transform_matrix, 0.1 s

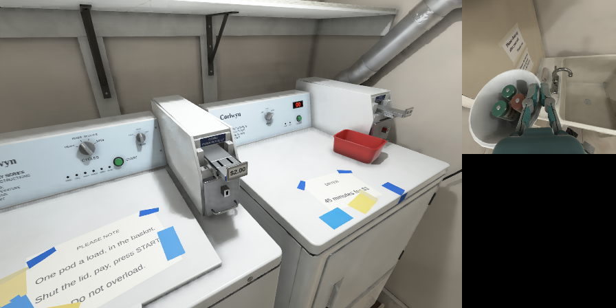R 371 -153 1291, 63 -69 -35, -77 -61 -20, 5. Base. Head 84 29. Camera -50 246 1510, 9 87 -48, 99 -10 0
matrix: 0.078 -0.769 0.635 0.371 -0.400 -0.608 -0.686 -0.153 0.913 -0.200 -0.355 1.291; gripper: 0.005
base: 0.000 0.000 0.000
head: 1.468 0.499

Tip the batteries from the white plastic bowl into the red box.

matrix: 0.076 -0.767 0.637 0.371 -0.403 -0.608 -0.685 -0.153 0.912 -0.205 -0.355 1.291; gripper: 0.000
base: -0.016 0.003 0.082
